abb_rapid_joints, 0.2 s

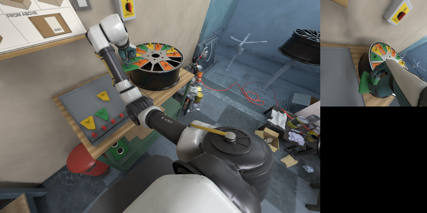R joints 61 -3 81 -27 -106 28, 625 -276 1032, 0 1 -100, 76 -65 -1, 9, tips 15 34 124, 24 58 126, 6 58 125, -10 40 63, -21 38 54. Torso joints 281. Base. Head -40 49. Camera 95 -52 1371, 44 -42 -80, -63 -77 6
MoveAbsJ [61.3,-2.8,81.0,-26.7,-106.4,28.0], vmax, fine, tool0;
g_MoveTo 9.3;
Set_thumb [15.0,33.8,123.9];
Set_index [24.2,58.0,125.6];
Set_middle [6.1,58.3,125.1];
Set_ring [-9.5,40.1,62.6];
Set_little [-20.7,37.6,54.2];
Set_torso [280.8];
Set_base [0.0,0.0,0.0];
Set_head [-39.6,48.7];

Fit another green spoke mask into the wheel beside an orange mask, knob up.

MoveAbsJ [62.3,3.0,85.0,-13.3,-107.4,16.3], vmax, fine, tool0;
g_MoveTo 0.0;
Set_thumb [15.8,41.1,121.7];
Set_index [23.5,54.0,124.1];
Set_middle [6.0,56.1,123.9];
Set_ring [-9.6,40.2,63.1];
Set_little [-20.4,37.7,54.0];
Set_base [0.0,-0.1,0.0];
Set_head [-39.5,48.7];
